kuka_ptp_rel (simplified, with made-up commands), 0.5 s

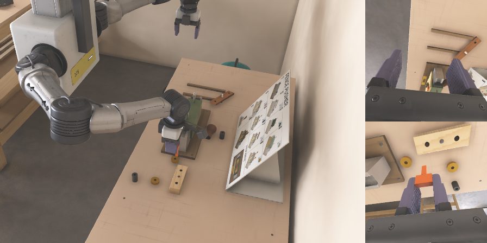R joints 107 48 -114 106 -82 77 -125, 515 -257 124, 0 0 -100, -2 -100 0, 23. L joints 92 65 -70 119 102 -108 -34, 420 321 249, 0 0 -100, 100 -1 0, 75. Torso joints 318. Base. Camera 715 -1165 989, -15 76 -63, 97 24 6

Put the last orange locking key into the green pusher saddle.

R: PTP_REL {A1 1.48, A2 -12.32, A3 3.65, A4 4.29, A5 3.17, A6 -0.15, A7 15.96}
R: GRIP(0.0)
L: PTP_REL {A1 0.06, A2 -0.03, A3 0.03, A4 -0.06, A5 0.04, A6 -0.06, A7 -0.01}
